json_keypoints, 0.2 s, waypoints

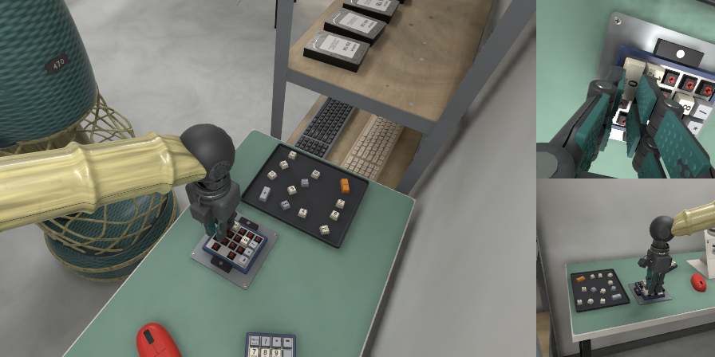R 707 -167 51, 0 0 -100, 99 -10 0, 14. Camera 905 -425 658, -21 55 -81, 92 39 3
{"arm": {"points": [707.0, -167.8, 170.9, 690.6, -165.6, 50.9, 724.1, -169.2, 51.0]}}

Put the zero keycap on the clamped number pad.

{"arm": {"points": [707.7, -167.3, 170.1, 685.7, -165.4, 50.1, 729.3, -170.0, 50.0]}}
